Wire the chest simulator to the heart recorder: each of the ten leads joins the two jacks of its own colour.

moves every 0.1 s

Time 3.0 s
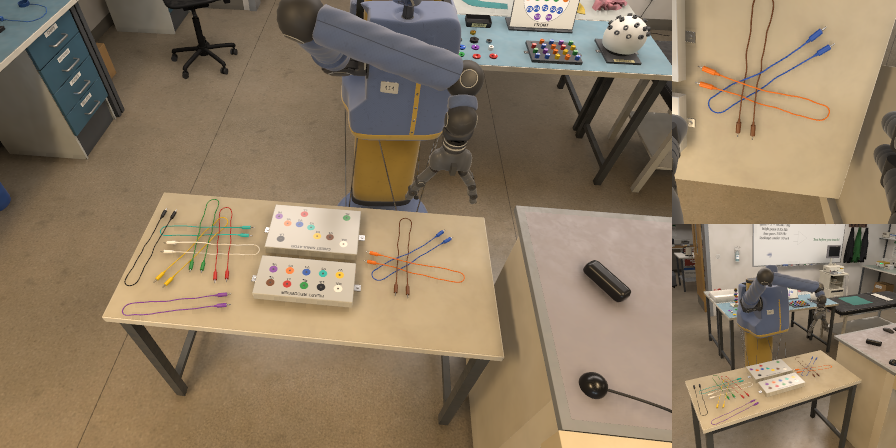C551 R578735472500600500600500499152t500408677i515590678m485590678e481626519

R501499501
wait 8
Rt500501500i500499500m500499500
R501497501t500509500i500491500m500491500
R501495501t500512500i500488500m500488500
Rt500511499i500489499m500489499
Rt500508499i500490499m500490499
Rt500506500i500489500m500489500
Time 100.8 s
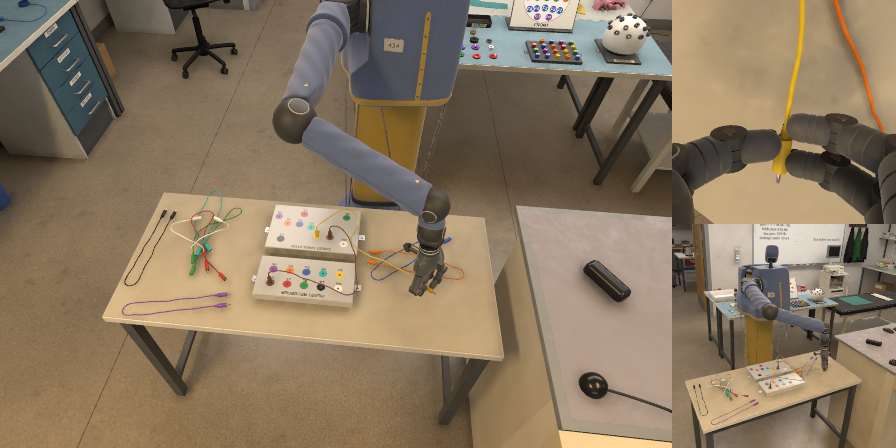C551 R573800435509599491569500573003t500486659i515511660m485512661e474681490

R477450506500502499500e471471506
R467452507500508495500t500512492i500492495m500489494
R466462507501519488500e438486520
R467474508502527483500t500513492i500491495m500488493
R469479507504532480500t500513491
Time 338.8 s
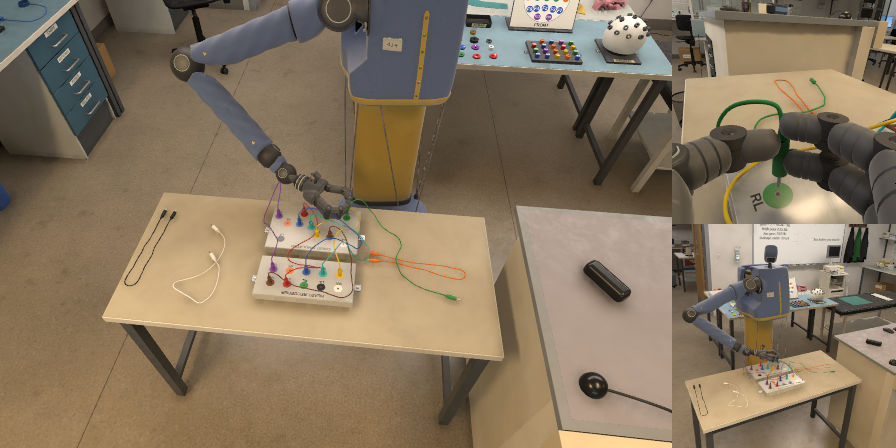C551 R512791508585515450449501414000t500486660i515506662m485511661e371710607

hold
hold
R500503501
R500506502
R502507501
R503505500
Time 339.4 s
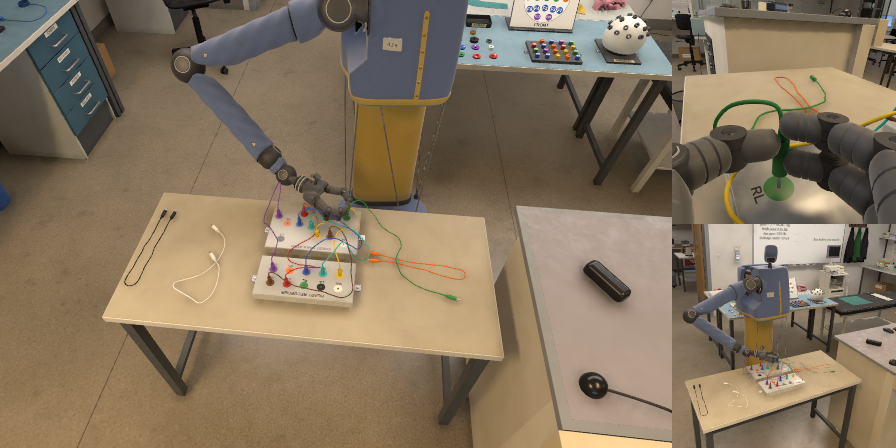C551 R512793508585515450449501414000t500486660i515506662m485511661e371711607

R503502499
hold
R501498501
hold
hold
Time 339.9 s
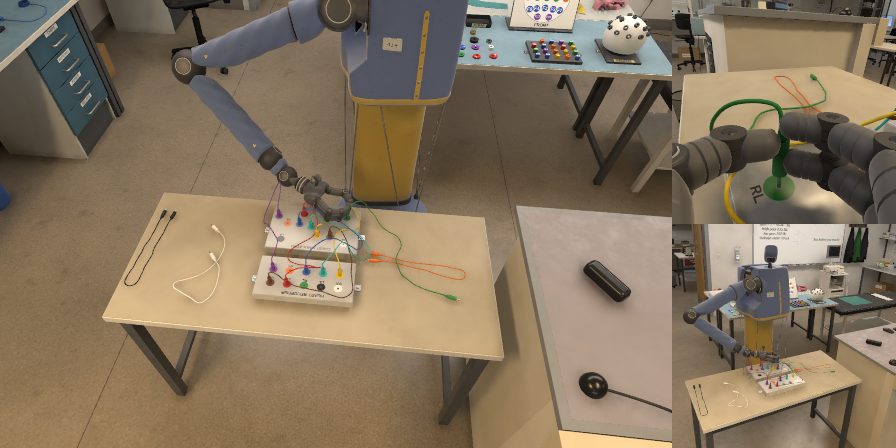C551 R512794508585515450449501414000t500486660i515506662m485511661e372712606

hold
R502501500
R503502499
R502503500
R501503501
Rt500522485i500481487m500483489
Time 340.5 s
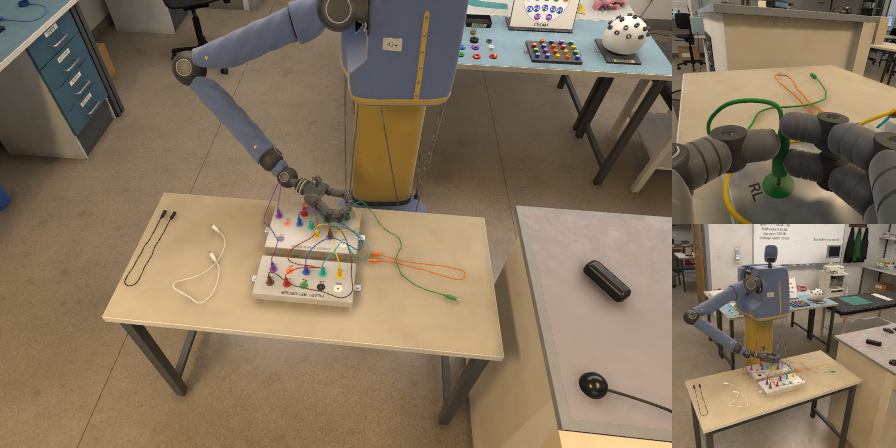C551 R513795508585515450449501414000t500486660i515506662m485511661e372713606

R501502501t500524483i500479486m500481488
Rt500526480i500477483m500479486
R501501501
R500501501
R498502503
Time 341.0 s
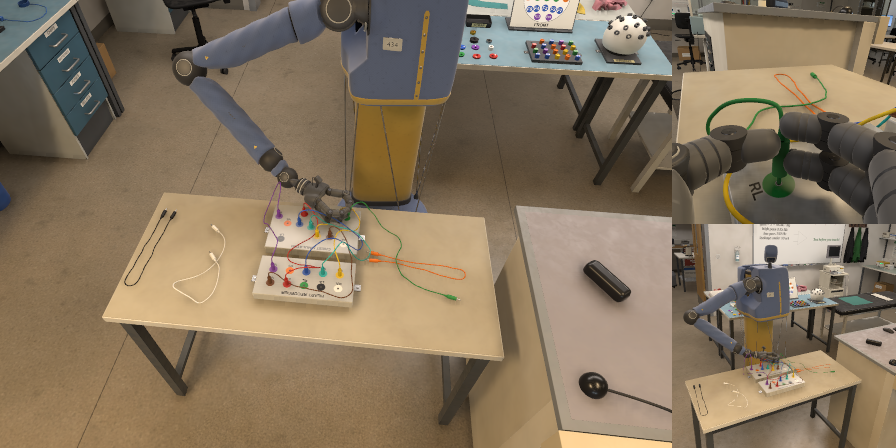C551 R513795508585515450449501414000t500486660i515506662m485511661e372713606

R496503504
R494504505
R493505505
R495505504
R496507504
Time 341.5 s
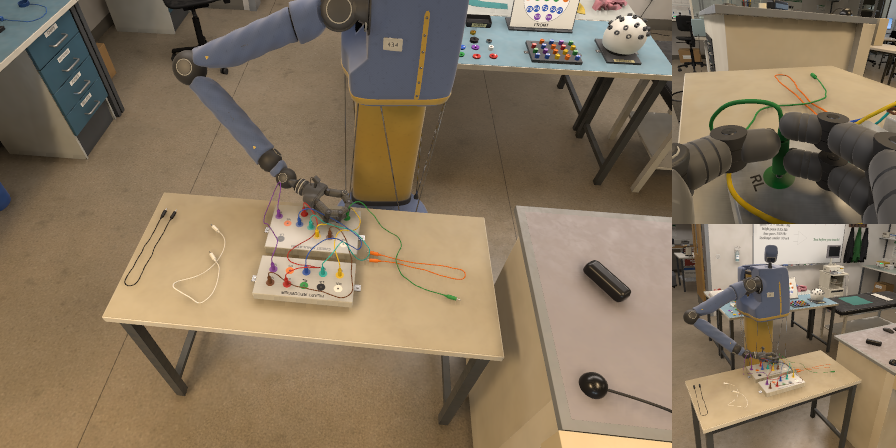C551 R512796509585513450449501414000t500486661i515506662m485511662e372713606

R496509504
R496511503
R496510503501500502500
R497510504
R498507503
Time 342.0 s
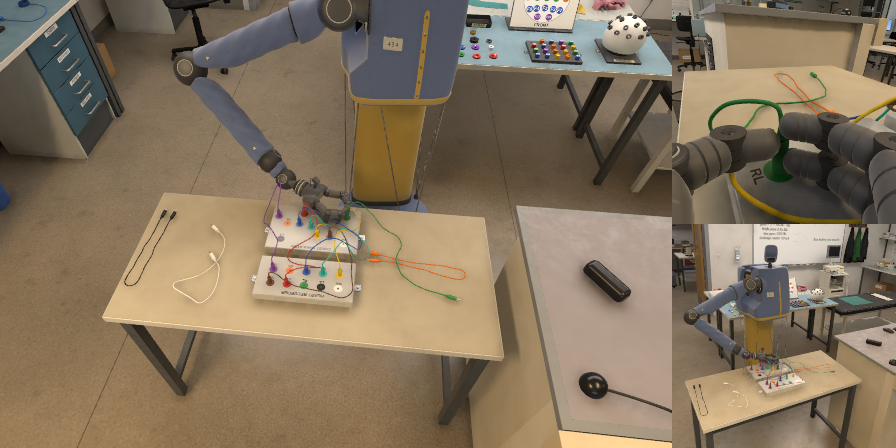C551 R511797509585513450449500414000t500485661i515506662m485511662e372714607

hold
R498507503501500501500
R497508503499500498500
R495509504498500496500
R496509504498500498500
